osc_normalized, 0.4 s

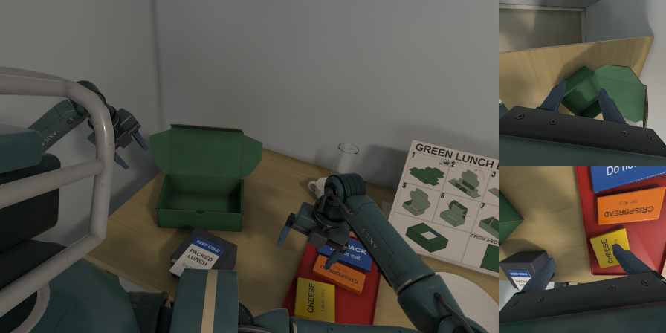R 347 -414 113, 9 16 -98, -35 -92 -18, 106. L 577 24 184, 32 -29 -90, 67 -60 43, 60. Base. Camera -162 -225 719, 80 -6 -59, -1 -100 9

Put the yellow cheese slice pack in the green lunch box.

[-0.285, -0.193, -0.211, -0.222, 0.096, 0.234, -0.93, 0.008, 0.019, 0.023, -0.080, 0.053, 0.069, -0.09, 0.000, 0.000, 0.000]
